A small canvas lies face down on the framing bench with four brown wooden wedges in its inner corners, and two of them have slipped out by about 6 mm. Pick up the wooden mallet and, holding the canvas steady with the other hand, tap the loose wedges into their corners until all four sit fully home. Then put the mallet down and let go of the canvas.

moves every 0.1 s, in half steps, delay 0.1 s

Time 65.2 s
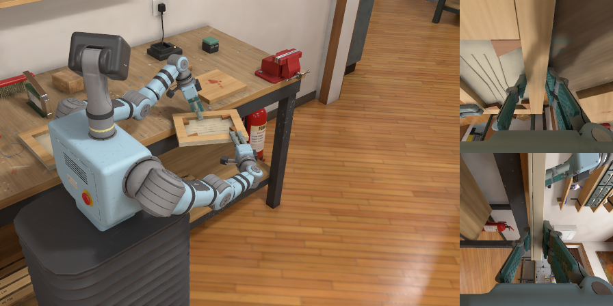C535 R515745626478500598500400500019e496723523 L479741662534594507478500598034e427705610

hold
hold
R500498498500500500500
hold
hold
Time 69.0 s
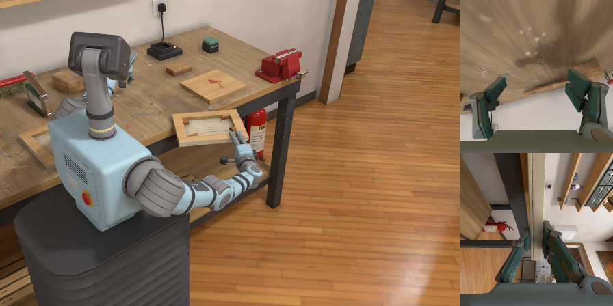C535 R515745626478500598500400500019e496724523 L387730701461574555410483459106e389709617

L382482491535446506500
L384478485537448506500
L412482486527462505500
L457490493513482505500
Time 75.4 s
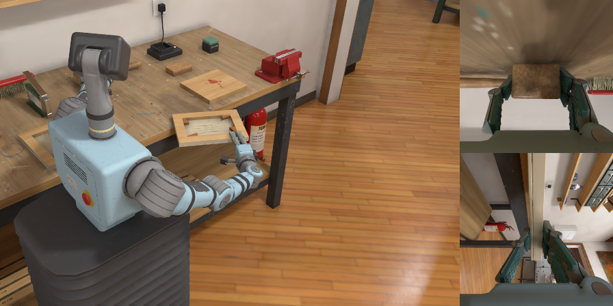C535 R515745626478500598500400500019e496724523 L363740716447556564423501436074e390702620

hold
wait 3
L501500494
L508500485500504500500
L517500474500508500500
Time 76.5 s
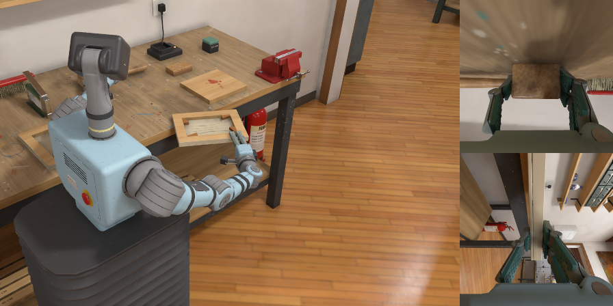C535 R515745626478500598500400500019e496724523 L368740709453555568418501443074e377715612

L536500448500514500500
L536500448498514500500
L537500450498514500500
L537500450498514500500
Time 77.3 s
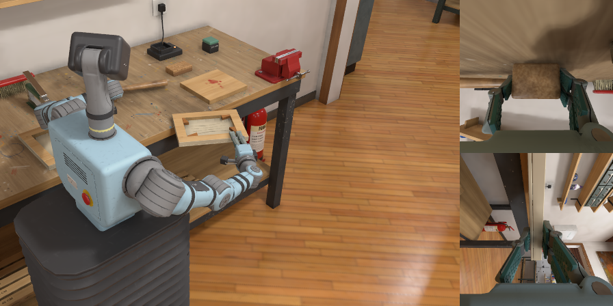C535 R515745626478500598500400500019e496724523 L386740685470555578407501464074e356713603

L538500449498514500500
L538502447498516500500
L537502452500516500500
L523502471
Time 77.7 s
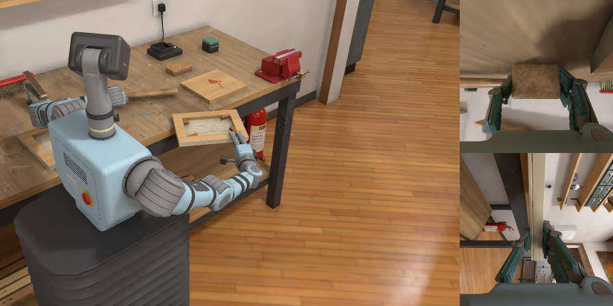C535 R515745626478500598500400500019e496724523 L395740672481555581403501477074e351712601

hold
hold
L500504500500502500500
hold
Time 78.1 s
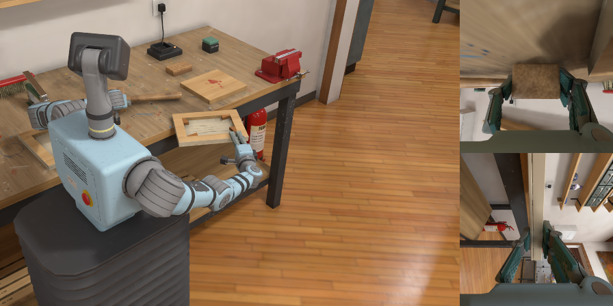C535 R515745626478500598500400500019e496724523 L397740670482555581402501478074e352713601

hold
L502502500500500502526
hold
hold
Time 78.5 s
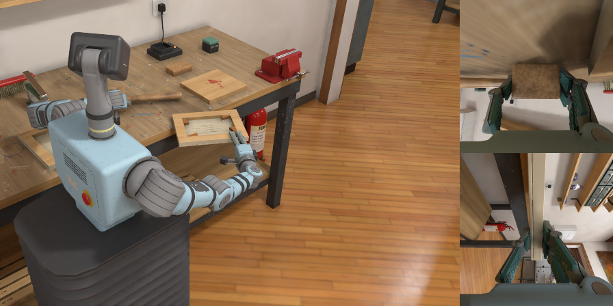C535 R515745626478500598500400500019e496724523 L397740670483556581402501479077e352713601

hold
hold
hold
L500498496
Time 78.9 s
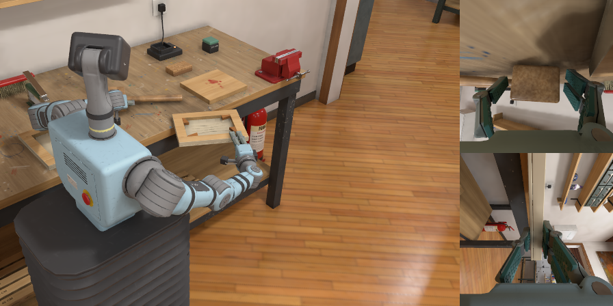C535 R515745626478500598500400500019e496724523 L397740670483555581402500479100e352713601

L503486477
L507470457
L508466451
L515464452498500496466
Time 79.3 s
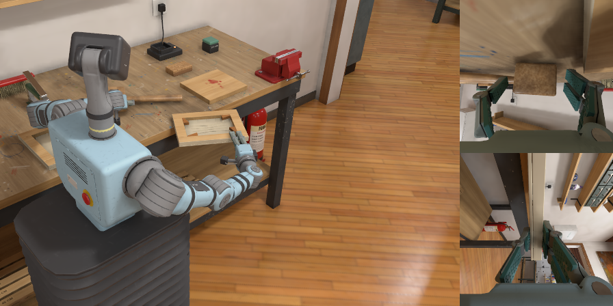C535 R515745626478500598500400500019e496724523 L398737665483555582402500479100e351711601

L538462461491496477500
L560458475483492456500
L562456493480484446500
L550454510478478446500
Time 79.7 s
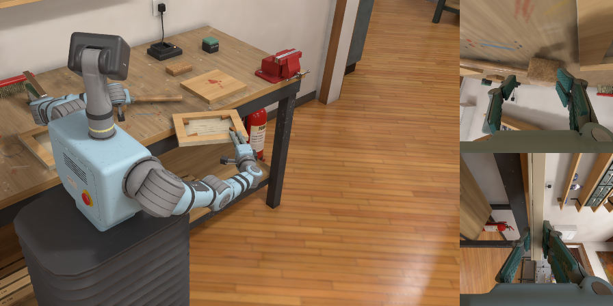C535 R515745626478500598500400500019e496724523 L406729657491562578404516476066e354710605

L533458526478472450500
L520464536477468456500
L511468543475466459500
L503474546475466459500
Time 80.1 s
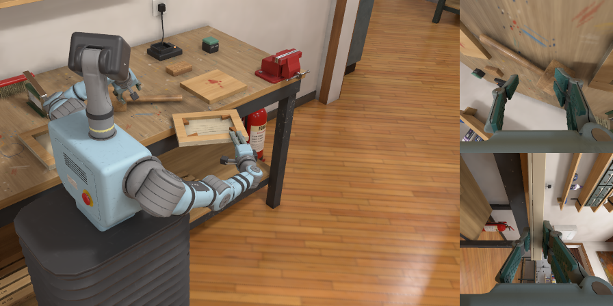C535 R515745626478500598500400500019e496724523 L414720662501577564423542452066e365709611

L497480545475464461500
L491484543474462463500
L488490540474462463500
L488498538472464465500
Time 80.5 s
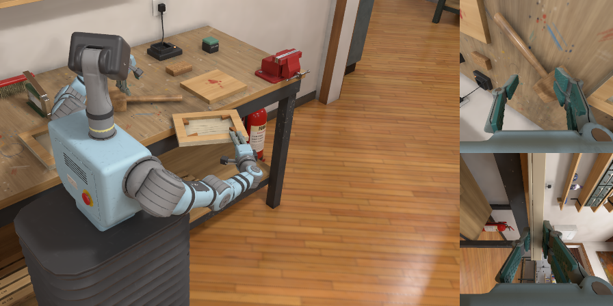C535 R515745626478500598500400500019e496724523 L413716672510587548454547424066e372705616

L488504532470464467500
L487510528468462467500
L486514522466464468500
L488520515466464470500
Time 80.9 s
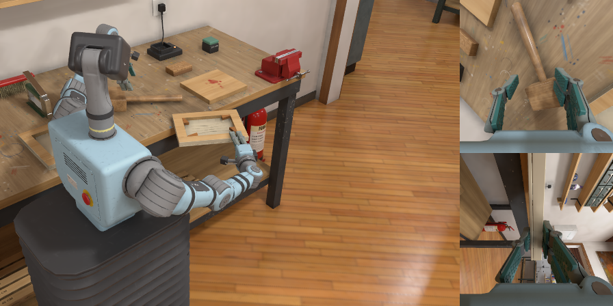C535 R515745626478500598500400500019e496724523 L410717679524593529489532406066e377700619

L491526509465464472500
L494528503465468476500
L498518500478480484500
hold
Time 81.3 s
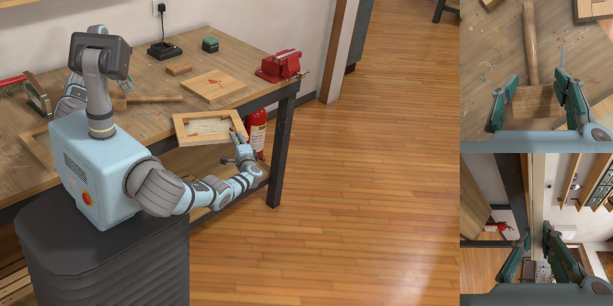C535 R515745626478500598500400500019e496724523 L408723681541591509519501402066e380694621

hold
hold
hold
hold
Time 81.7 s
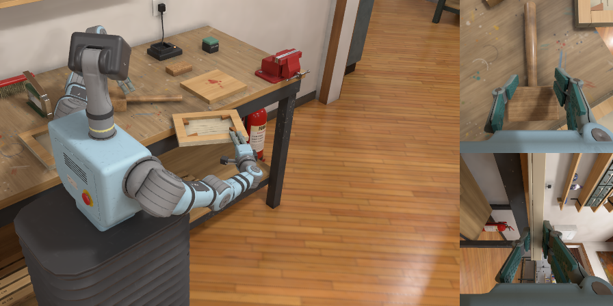C535 R515745626478500598500400500019e496724523 L408723681542590509521501402066e380694620

L498500502
hold
hold
hold
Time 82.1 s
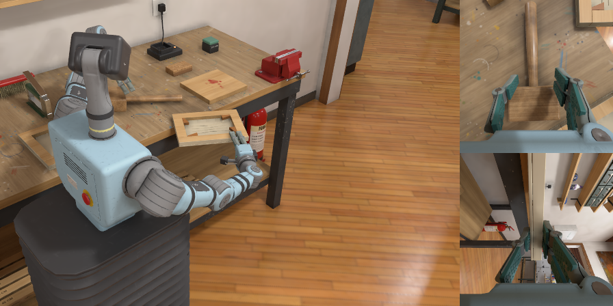C535 R515745626478500598500400500019e496724523 L408723682542590509521501402066e380694621

L509520507500496500500
L518540514
L520546518498496502500
L520544520498494502500
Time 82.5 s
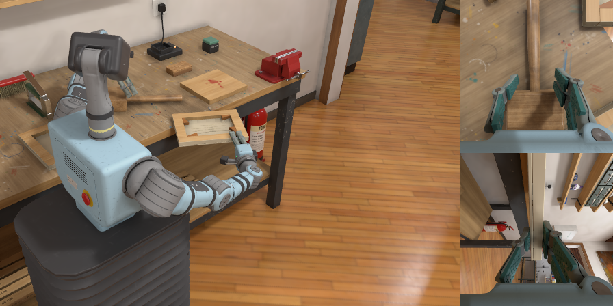C535 R515745626478500598500400500019e496724523 L410729684541591509522500403066e382695621

L518538514
L513528507
L512526503
L510524503
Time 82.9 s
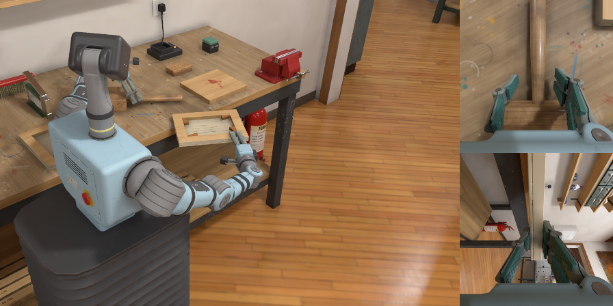C535 R515745626478500598500400500019e496724523 L414737686541591509524499403066e387695621

L506516503
L504504502502500500500
hold
L498498498500500500460
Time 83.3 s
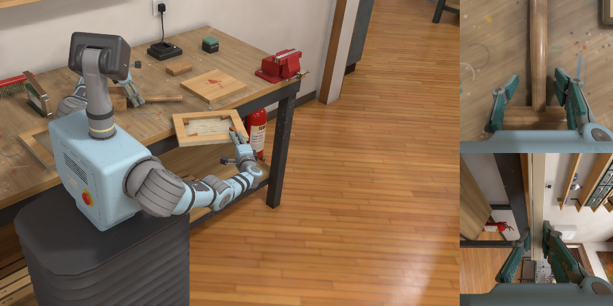C535 R515745626478500598500400500019e496724523 L415740687541591510525500403066e388696621

L498500498500500500460
L500500500500500500460
L500500500500500500460
L500498498500500500462
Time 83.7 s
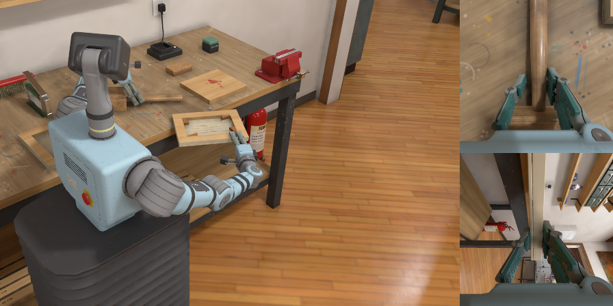C535 R515745626478500598500400500019e496724523 L415740687541591510524500403028e388696621

L500498498
hold
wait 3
L500498496
hold
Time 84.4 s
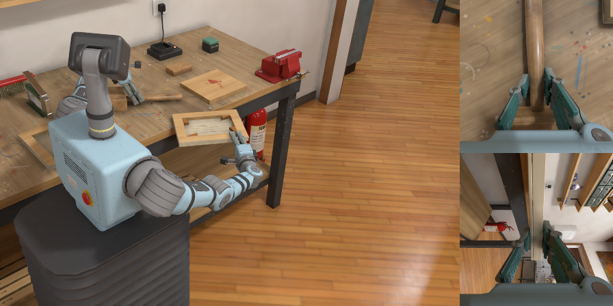C535 R515745626478500598500400500019e496724523 L415740687541591510524500403026e388696621

hold
hold
L500478498
L500456498
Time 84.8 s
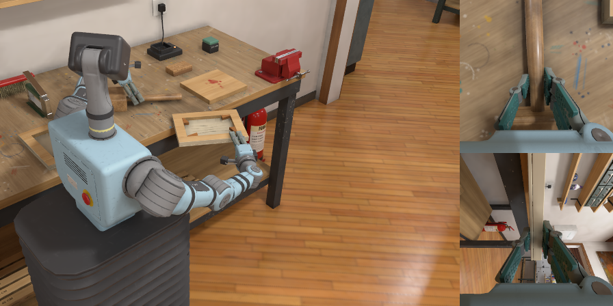C535 R515745626478500598500400500019e496724523 L415740686541591510524500403026e388697621

L500446498
L508450499502500498500
L542452511511500491500
L577456521518502484500
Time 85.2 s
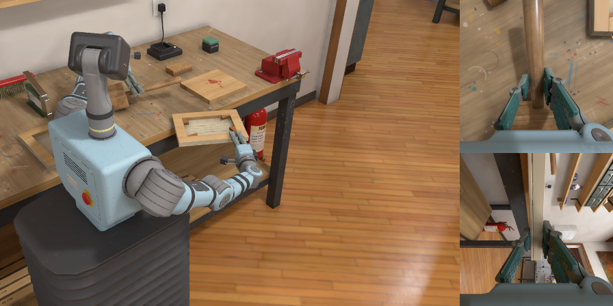C535 R515745626478500598500400500019e496724523 L417729687542590512525501403026e389692622

L595458521520504478500
L599458517521504475500
L596458511521502475500
L597456507519504474500
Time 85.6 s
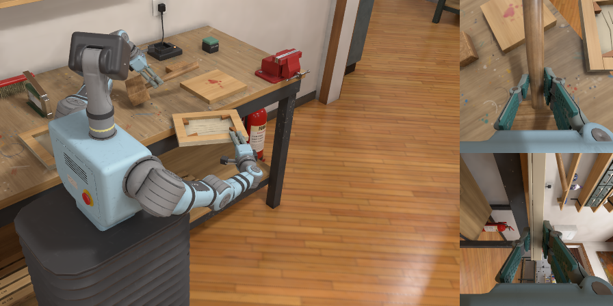C535 R515745626478500598500400500019e496724523 L437721692556579523523512404026e395693622

L597456501519504474500
L598456497519504474500
L598460491517506472500
L597460485517506472500
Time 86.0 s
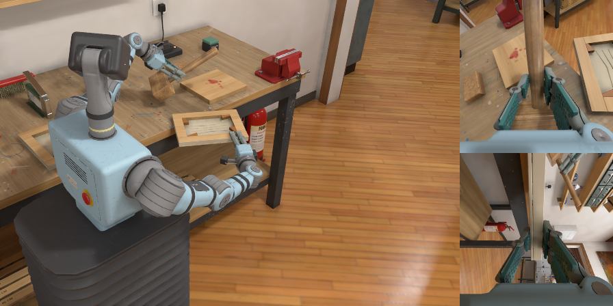C535 R515745626478500598500400500019e496724523 L459713693571563531524520405026e401697621

L596460479517504472500
L596462475517504470500
L595468469516506468500
L594472463516504468500
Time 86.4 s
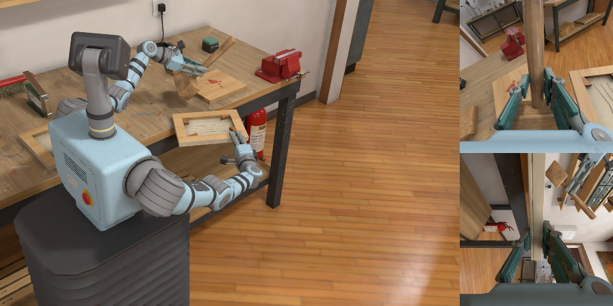C535 R515745626478500598500400500019e496724523 L481705688584541535525527407026e409703618

L592480457516502468500
L591488451518500468500
L586504446520494465500
L574518447519490470500
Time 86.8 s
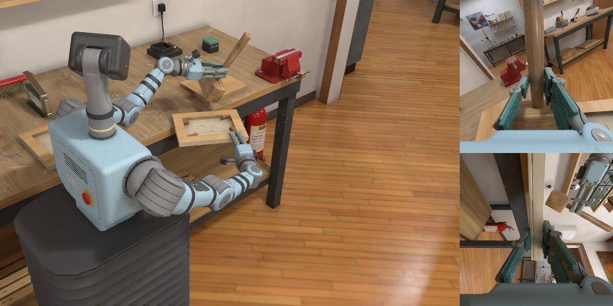C535 R515745626478500598500400500019e496724523 L502702680591515538532533411026e417713612

L542514465510494481500
hold
hold
L498496498502500500500
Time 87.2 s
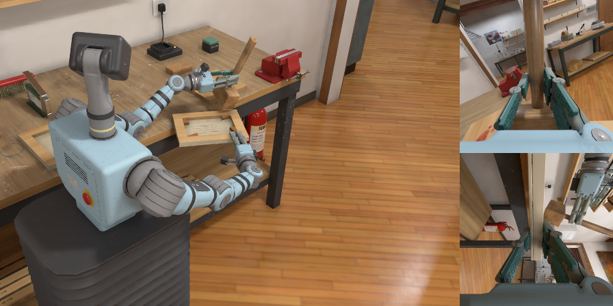C535 R515745626478500598500400500019e496724523 L510705674591502542539534414026e422721604

hold
hold
L470476499496502502500
L436460501493506507500
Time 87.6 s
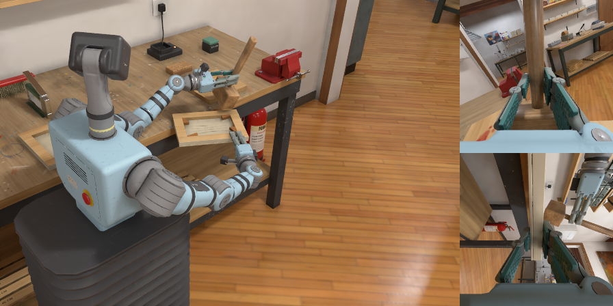C535 R515745626478500598500400500019e496724523 L509705674591502542539534414026e422721604

L409474500491510507500
L400496501491512507500
L394508502489512507500
L396512504489510509500
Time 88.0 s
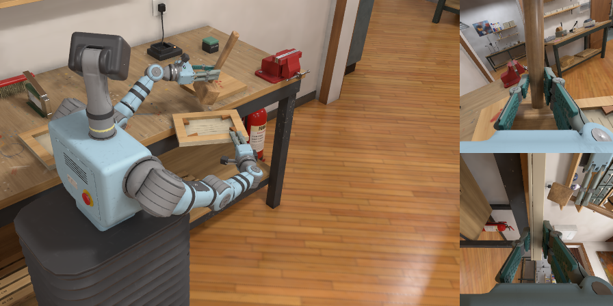C535 R515745626478500598500400500019e496724523 L489702674593511535531528409026e406722609

L396512504487510510500
L394512502487512510500
L392512502487512512500
L392512504487510512500
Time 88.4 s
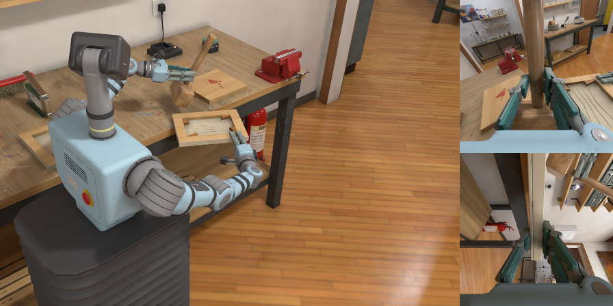C535 R515745626478500598500400500019e496724523 L465705675594520526522520405026e384717613

L396512504487510510500
L396512502487510510500
L394514502487510514500
L398518504488510517500
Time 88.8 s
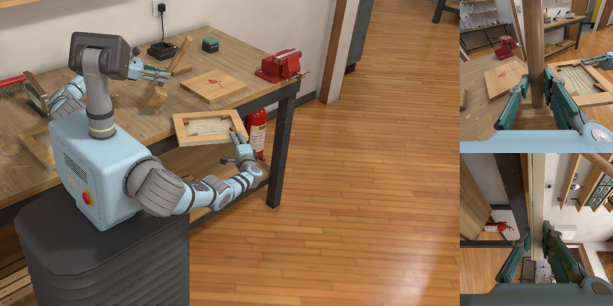C535 R515745626478500598500400500019e496724523 L442708676594530517514511402026e366707612

L404526509491508523500
L415536512491504531500
L437540513494500537500
L463538510496500539500
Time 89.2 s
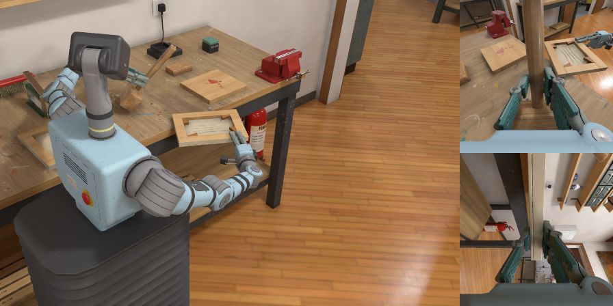C535 R515745626478500598500400500019e496724523 L422715678587548509508505400026e363700613

L497532506496500539500
L521528504497500541500
L532528502499500540500
L533528504498498538500
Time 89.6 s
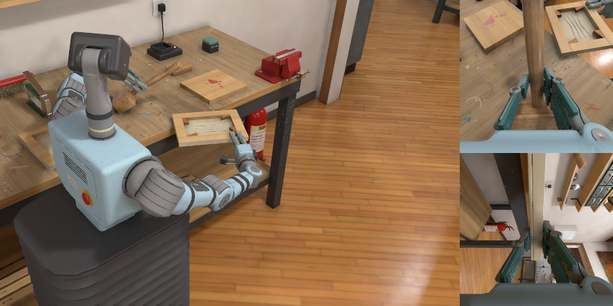C535 R515745626478500598500400500019e496724523 L422723679568573506506504400026e374699618

L527528503500498536500
L524532501498500536500
L522534501498500536500
L520534502498500538500
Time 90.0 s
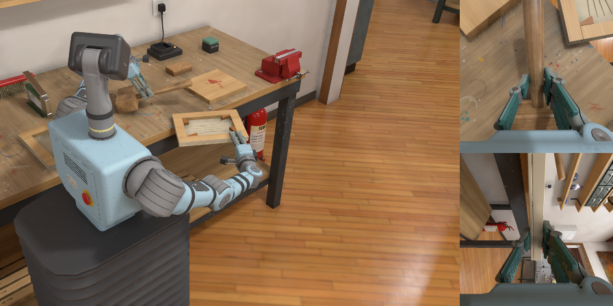C535 R515745626478500598500400500019e496724523 L428730680544590504505502400026e390698621

L516530502500498538500
L514526500500498536500
L508514499501500524500
L502502498
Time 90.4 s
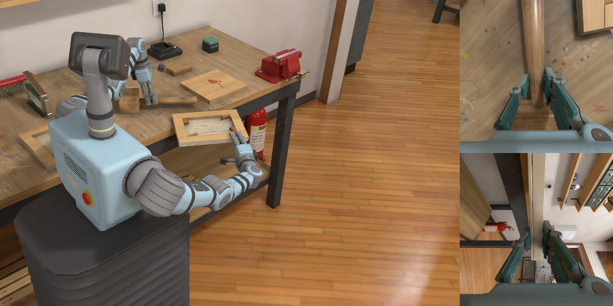C535 R515745626478500598500400500019e496724523 L431738680518598503504502400026e407692621

L498498498500500502500
hold
L500498498
hold
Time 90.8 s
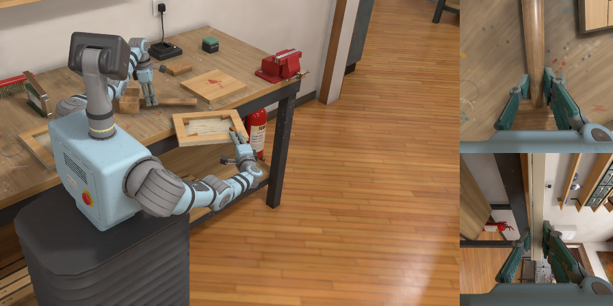C535 R515745626478500598500400500019e496724523 L431738680517598503504502400026e407692621

L502500498500500500536
hold
hold
hold
hold
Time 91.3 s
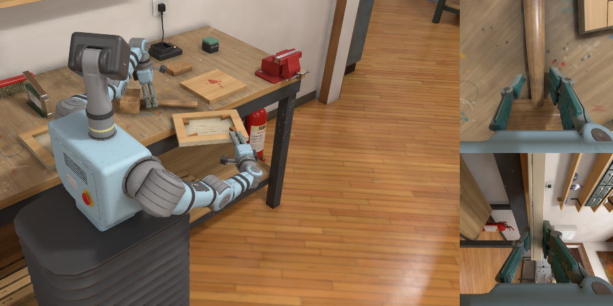C535 R515745626478500598500400500019e496724523 L431738680517598503504502400057e407692621

hold
L498496500
L494476499
L492454497
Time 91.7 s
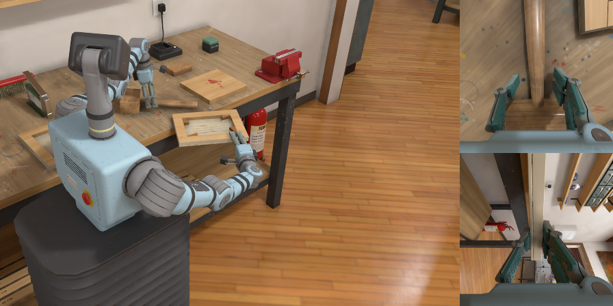C535 R515745626478500598500400500019e496724523 L431738680517598503504502400062e407692621

L492444497
L490446497500506502500
L492456497506538501500
L494470499512572503500
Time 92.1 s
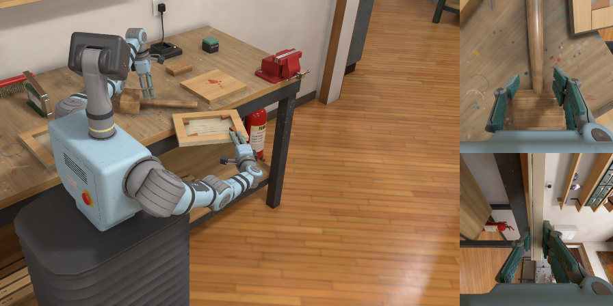C535 R515745626478500598500400500019e496724523 L429726680517598503498503400062e407685622

L494482499514586502500
L496490498514586502500
L496494498514588502500
L496498498514588502500
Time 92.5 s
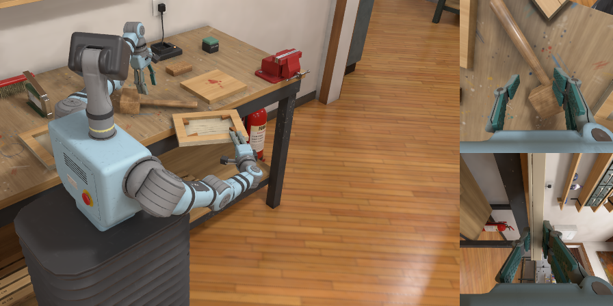C535 R515745626478500598500400500019e496724523 L428722680517598503445512417062e406684622

L496498498514586502500
L496500498514586502500
L496502498514588502500
L496502498514588502500
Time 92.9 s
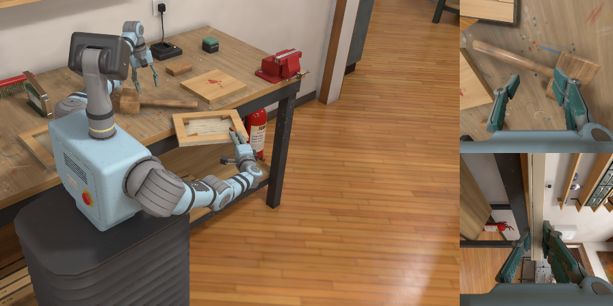C535 R515745626478500598500400500019e496724523 L427722680517598503406517472062e406683622

L496502498514586502500
L496504498514586502500
L494504499514586500500
L494504499514588500500
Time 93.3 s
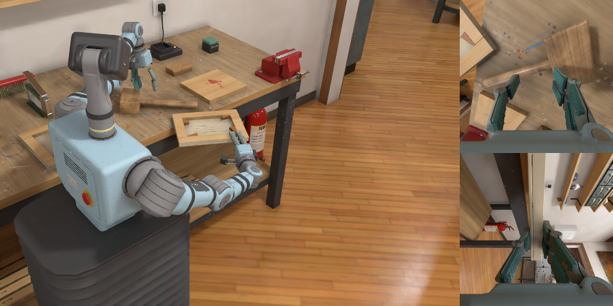C535 R515745626478500598500400500019e496724523 L426723680517599502409515539062e405684622

L496506498516588502500
L496506498516588502500
L494504499514586502500
L496504498512580501500
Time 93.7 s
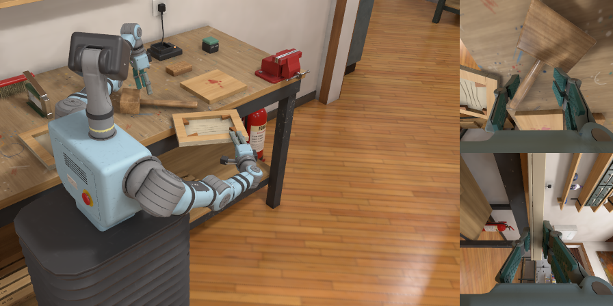C535 R515745626478500598500400500019e496724523 L425724680517598502455506589062e404686622

L498502500508550501500
L500500500504514502500
hold
hold
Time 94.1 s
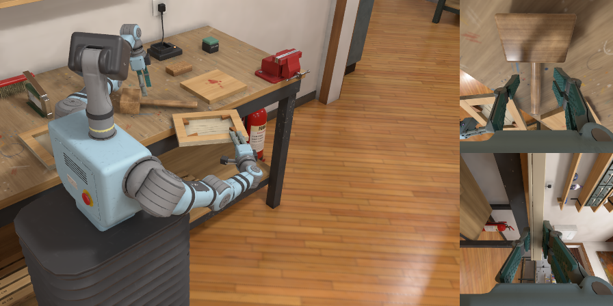C535 R515745626478500598500400500019e496724523 L425725680517599502491500600062e404686622

L504524498500502498500
L508546497498506498500
L508546499
L508540499
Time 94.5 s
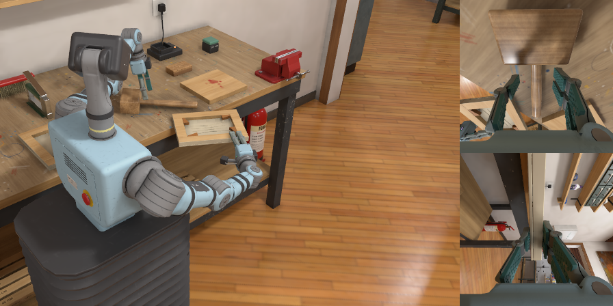C535 R515745626478500598500400500019e496724523 L425730679517598501493500600062e404689622

L506536499
L506530501
L504522500
L502516500
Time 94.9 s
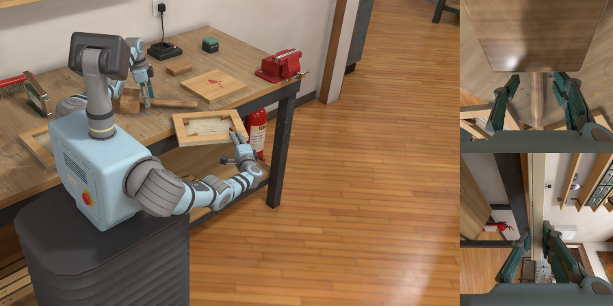C535 R515745626478500598500400500019e496724523 L427739679517598500494501600062e405693621

L502508500
hold
hold
L500500500502500500460
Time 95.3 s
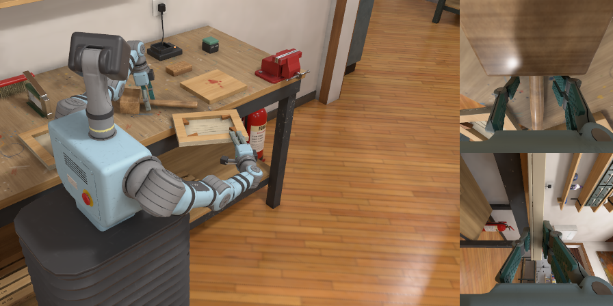C535 R515745626478500598500400500019e496724523 L428741679517598500494501600062e405694621

L500500500502500500460
L500500500500500500460
L500498500500500500460
L500498498500500500468
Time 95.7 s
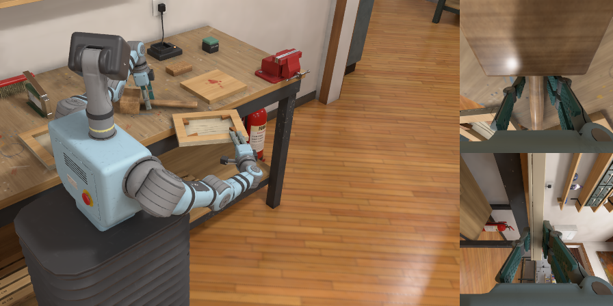C535 R515745626478500598500400500019e496724523 L428741680518598501494500600032e404694621

hold
hold
hold
L500478498
